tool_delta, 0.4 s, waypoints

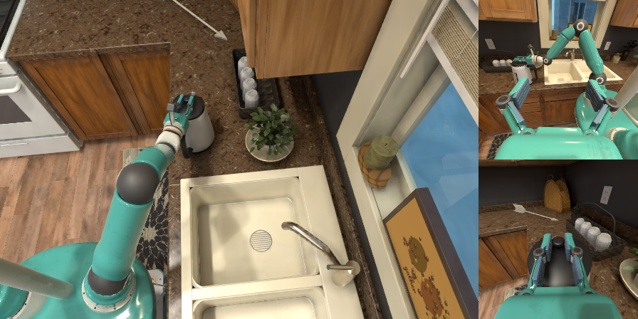R -204 862 750, 21 6 98, 98 0 -21, 23. L -699 690 475, 100 7 -6, -6 -1 -100, 96. Camera 2009, -2 86 51, 100 2 0

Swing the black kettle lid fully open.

R512500491500497500478 L500497501500500500500
